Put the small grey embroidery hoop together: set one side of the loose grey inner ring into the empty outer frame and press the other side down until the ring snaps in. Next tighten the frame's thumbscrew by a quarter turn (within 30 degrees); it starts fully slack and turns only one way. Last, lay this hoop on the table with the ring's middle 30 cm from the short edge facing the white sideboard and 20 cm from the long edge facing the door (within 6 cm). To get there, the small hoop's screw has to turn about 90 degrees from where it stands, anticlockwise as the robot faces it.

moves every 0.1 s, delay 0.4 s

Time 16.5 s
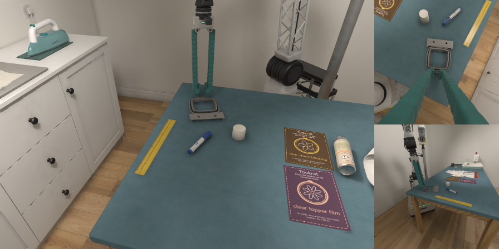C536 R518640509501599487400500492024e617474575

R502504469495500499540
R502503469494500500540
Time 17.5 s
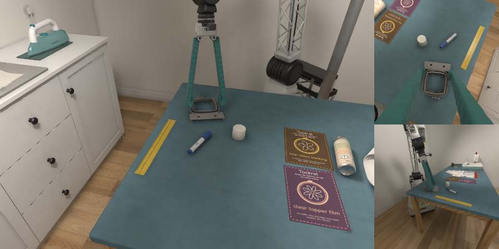C536 R521641478502597474400500491112e610475568

hold
hold
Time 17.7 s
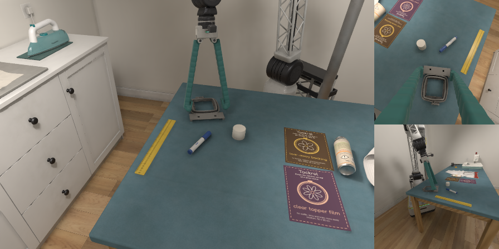C536 R521641473502596472400500491130e609476567

R500500500
hold
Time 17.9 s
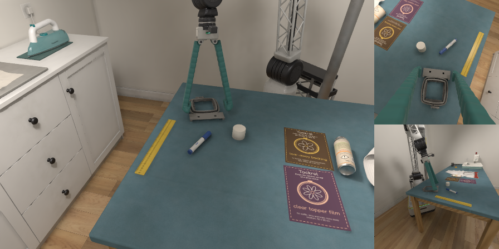C536 R521641470503596471400500491148e609476566

hold
hold
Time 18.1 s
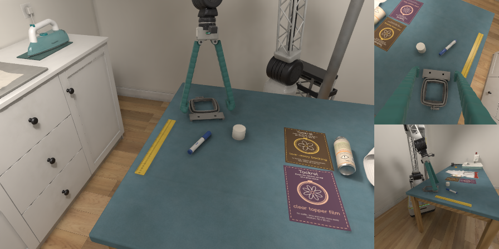C536 R521641469502595470400500491164e609476566

R500506500499500500492
R500513500
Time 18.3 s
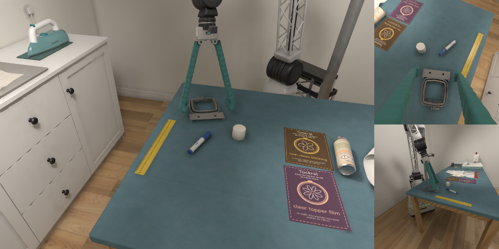C536 R521641469502595470400500491164e609476566

R500515500
R500513500
R500509500
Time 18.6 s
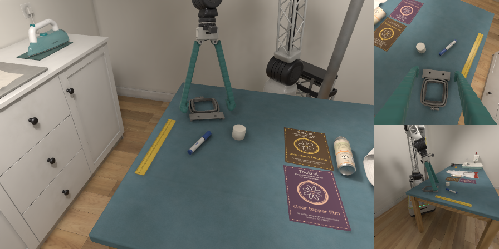C536 R521641469502595470400500491164e609476566

R500506500
R500503500
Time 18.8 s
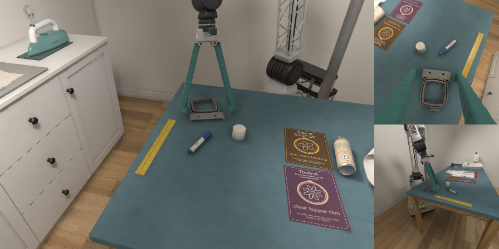C536 R521644469503595469400500491164e608476566

hold
hold
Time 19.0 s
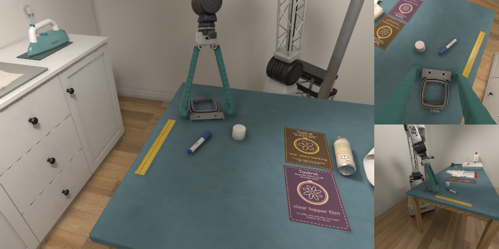C536 R521647469503595469400500491160e606476565

R500499500500500500477
hold
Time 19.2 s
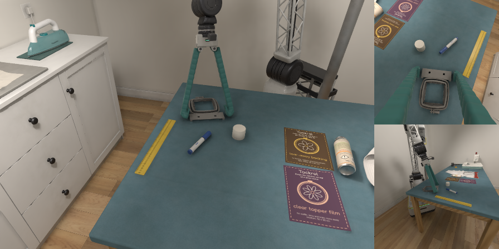C536 R521648469503595469400500491156e606476564

R500500500
hold
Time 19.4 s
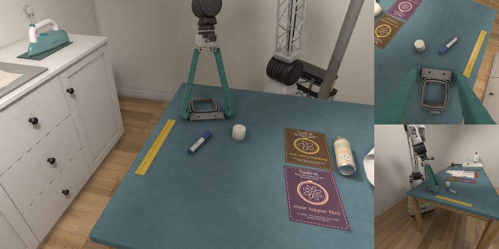C536 R521648469503595469400500491156e606476564

hold
hold
hold
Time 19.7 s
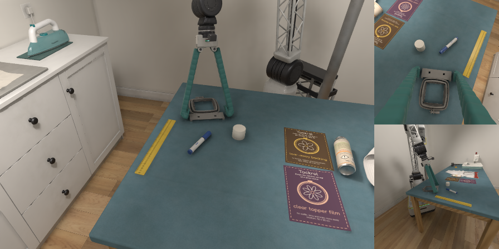C536 R521648469503595469400500491156e606476564

hold
hold
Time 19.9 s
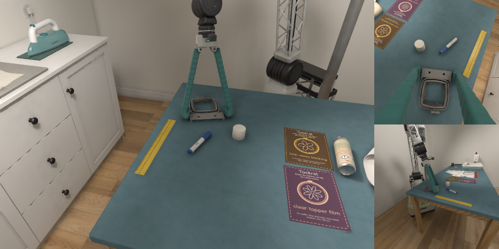C536 R521648469503595469400500491144e606476564

hold
hold
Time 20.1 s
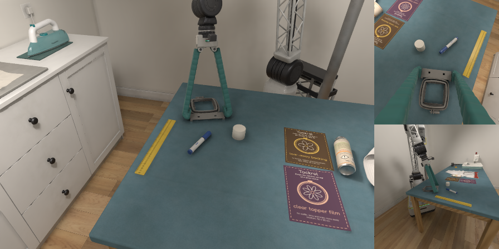C536 R521648469503595469400500491142e606476564

hold
R500491499
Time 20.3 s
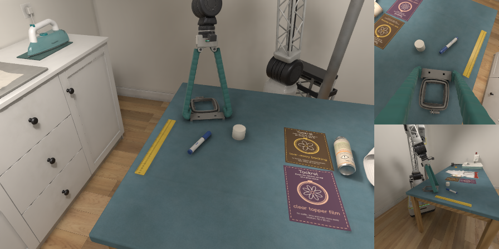C536 R521648469503595469400500491142e606476564

R500481498
R500467494
R501460488
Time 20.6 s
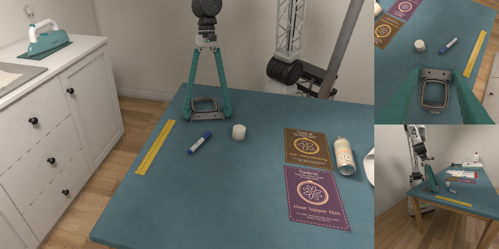C536 R521648469503595469400500491142e606476564

R501461474
R501470460
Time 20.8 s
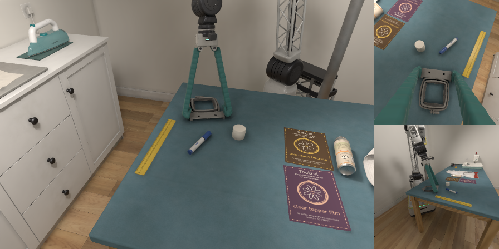C536 R521646469503595469400500491142e606476564

R501485448
R501494443
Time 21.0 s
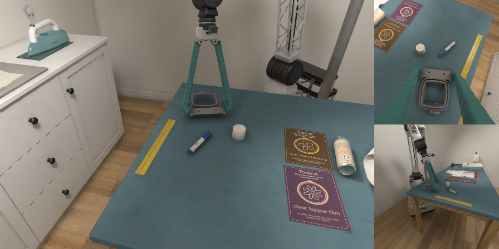C536 R521639467502595469400499491142e609476566

R501500442
R501500442
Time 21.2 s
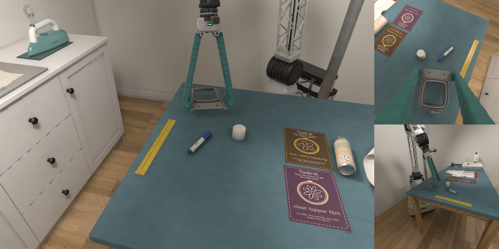C536 R521631461502595470400499492142e611475566

R501500441
R501500441
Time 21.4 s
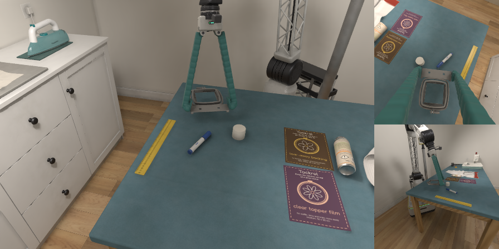C536 R522628447502596471400500491142e607477558

R501500442
R501501442
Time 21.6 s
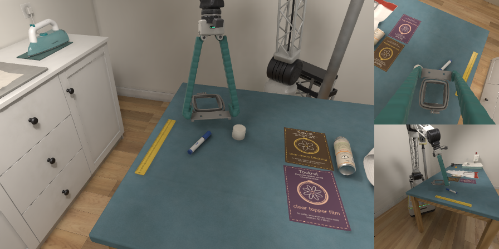C536 R522628438502596471400500491142e605478555

R501501442
R501500442
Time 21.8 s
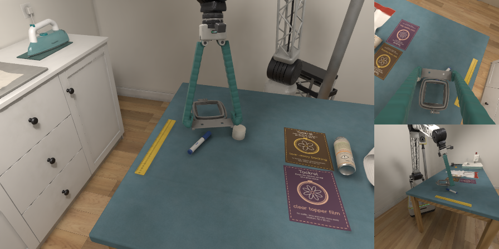C536 R522628426502596471400500491142e601480547

R500500442
R500500442
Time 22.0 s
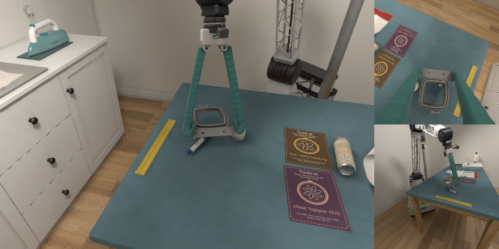C536 R523628413502596471400500491142e598483540

R501501442
R501501442498500500500
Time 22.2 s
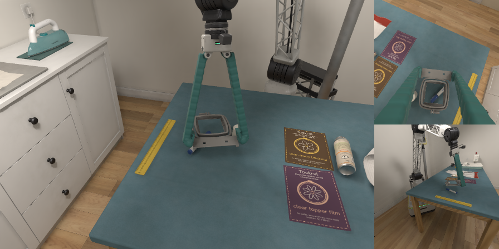C536 R523628401503596471400500491142e595486532

R501505442
R501511444
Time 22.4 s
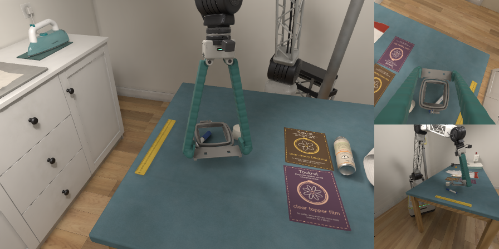C536 R523628386503596471400500491142e591492519

R501521451
R500530459
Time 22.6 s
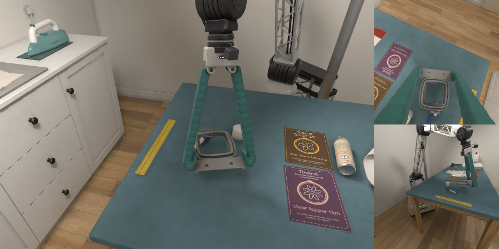C536 R524628377503596471400500491142e589495514

R500531470
R501528481
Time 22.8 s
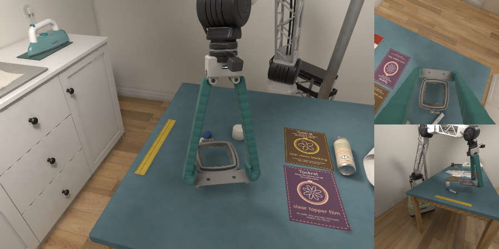C536 R524630362503596472400500491142e586503500

R500521492
R499517498
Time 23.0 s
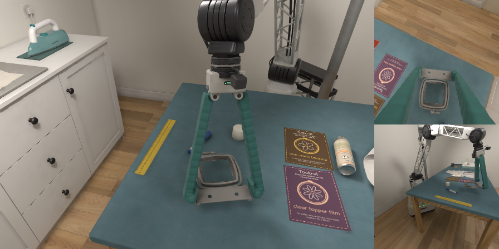C536 R524634355503596471400500491142e585506496

R499511500
R500506500
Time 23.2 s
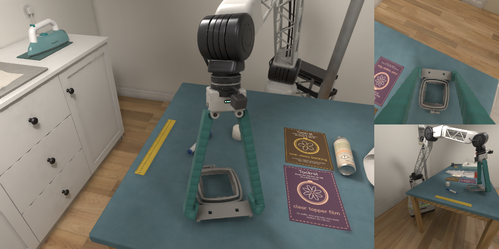C536 R525641349503596471400500491142e583511490

hold
hold
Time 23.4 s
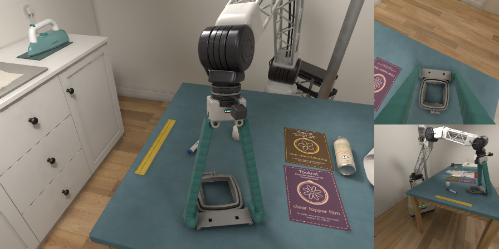C536 R524646348503595469400500491142e582512488

R500500501
hold
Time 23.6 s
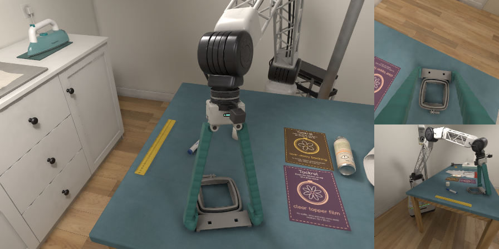C536 R524648348503595469400500491142e582512488

hold
R500499500500500500512
hold
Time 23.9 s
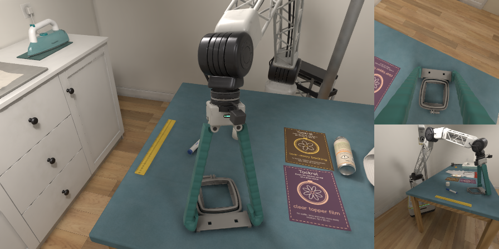C536 R524648347503595469400500491142e582512488

hold
hold
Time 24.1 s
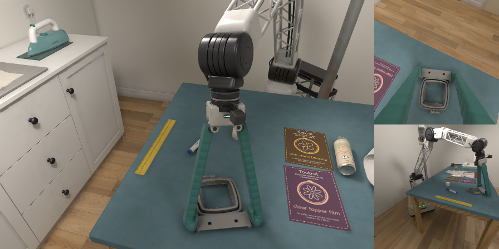C536 R524648348503595469400500491142e582512488

hold
hold
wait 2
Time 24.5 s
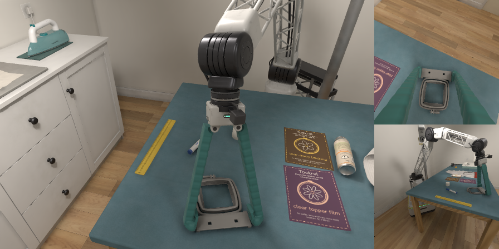C536 R524648348503595469400500491142e582512488

R500496500500500500531
R500490501
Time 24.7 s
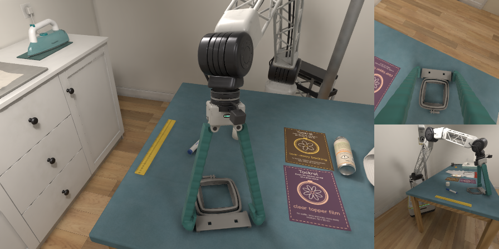C536 R524648348503595469400500491154e582512488

R500480501
R500471500
R500463500
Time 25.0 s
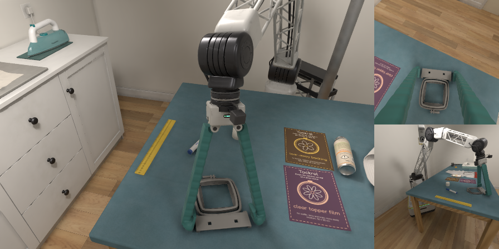C536 R524648348503595469400500491154e582512488

R500458500
R500458500
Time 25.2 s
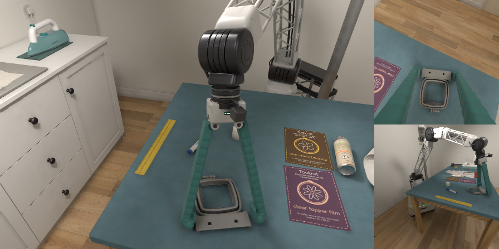C536 R524644348503595469400500491155e583512489

R500464500
R500474500
